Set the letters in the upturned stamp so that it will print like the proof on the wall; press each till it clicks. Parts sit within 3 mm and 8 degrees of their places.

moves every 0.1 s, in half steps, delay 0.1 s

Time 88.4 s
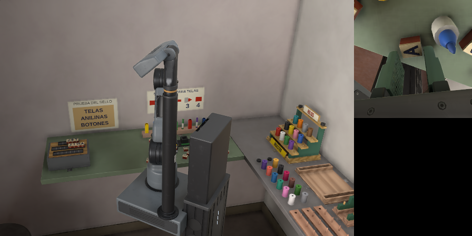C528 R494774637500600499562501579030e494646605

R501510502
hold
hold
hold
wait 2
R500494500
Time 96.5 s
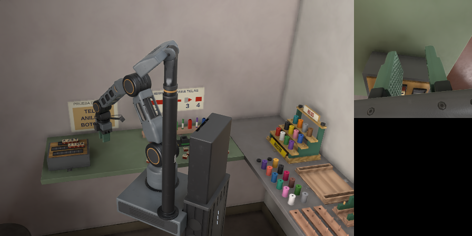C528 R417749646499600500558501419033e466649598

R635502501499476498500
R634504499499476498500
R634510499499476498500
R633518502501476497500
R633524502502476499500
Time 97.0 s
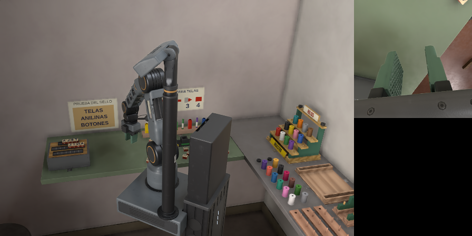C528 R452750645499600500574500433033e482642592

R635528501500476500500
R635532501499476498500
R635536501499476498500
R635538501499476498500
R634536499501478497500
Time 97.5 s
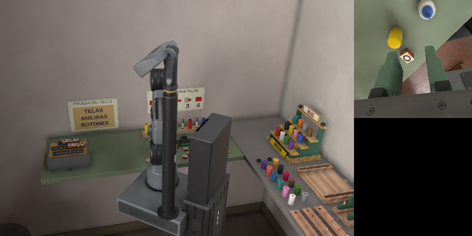C528 R487758645499600500587501451033e491642593

R625536502502480499500
R613534502500480500500
R585530501499484498500
R556524501501490497500
R526518502
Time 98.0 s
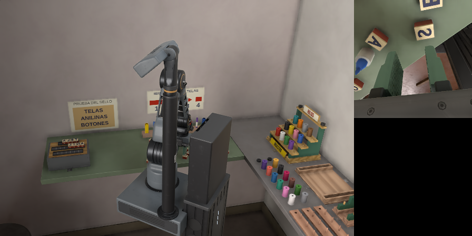C528 R517767645499600500594501467033e503646601

R511512503
hold
hold
hold
R501512502
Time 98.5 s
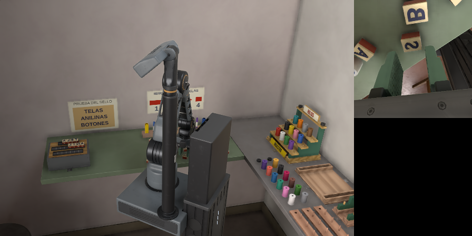C528 R521769645500600500595500469033e505647604

R503522501500498500500
R503528501
R500526500500500500467
R500518500
R500508500
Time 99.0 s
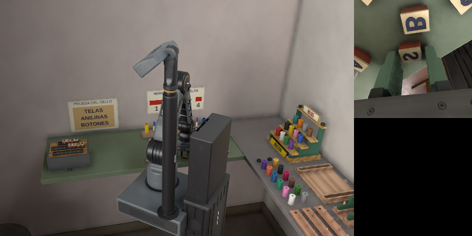C528 R521775645500600500595500469033e507650609

R500504500
hold
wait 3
R498494501
R496486500
R483472498500502500500
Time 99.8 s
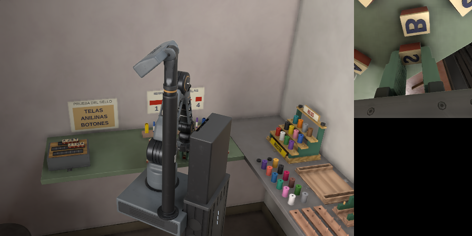C528 R521775645500600500595500469023e507650609

R465460499500506500500
R436450501500512500500
R410446502498516501500
R388442500498518501500
R378440499500520500500
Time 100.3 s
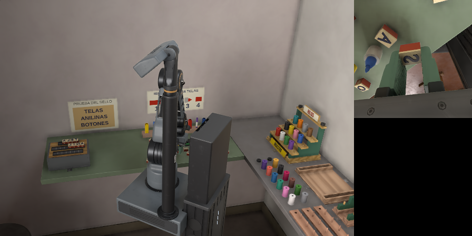C528 R508764645500600500593500462023e499644599

R374444499500522500500
R372450500499522503500
R372460500499522503500
R372468500498522501500
R372482500498522501500
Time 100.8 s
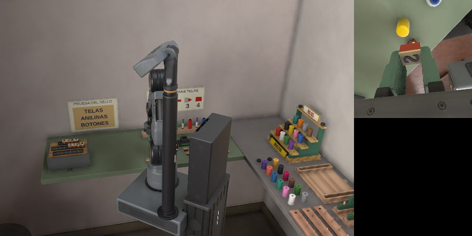C528 R476751645501600500584500445023e489641587

R372494500501522502500
R372500500501522502500
R370500501501522502500
R371500502498522501500
R370502501498522501500
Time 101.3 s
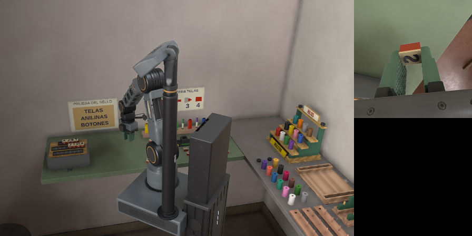C528 R443748645501600501571500430023e479643592

R370502501501522502500
R370502501501522502500
R372502500499522503500
R370502501498522501500
R370502501500522500500
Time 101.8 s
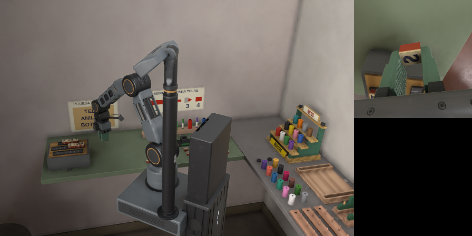C528 R409748645500600500556500417023e462651599

R370502501501522502500
R370502501501522502500
R370502501500522500500
R370504501500522500500
R377504501501520502500
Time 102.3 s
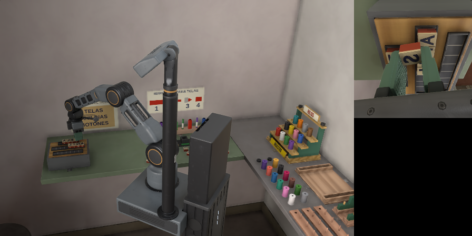C528 R373748645501600500537500407023e438672605

R395502501499518503500
R419504501499514503500
R450508500501508502500
R476512502500504500500
R492508502
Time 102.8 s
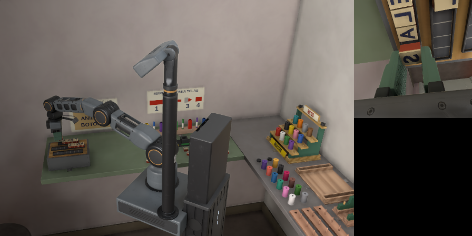C528 R352749645500600500525500403023e427692606

hold
hold
hold
R500506500
R500514500500502500500
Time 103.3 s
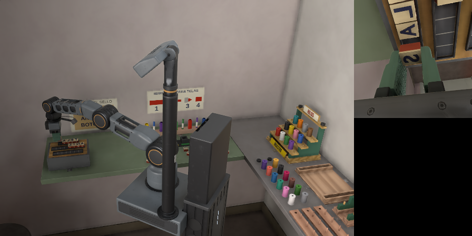C528 R351750645500600500525500403023e426695607

R502518499
R503516501
R503516501
R503518501
R501522502
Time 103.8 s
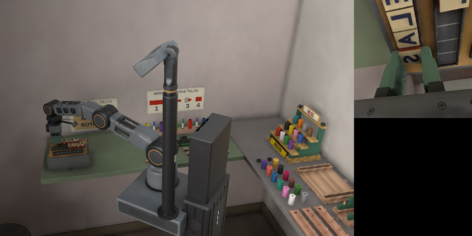C528 R351754645500600500524500403023e426695607

R500524500
R500532500
R500540500
R500540500
R500536500
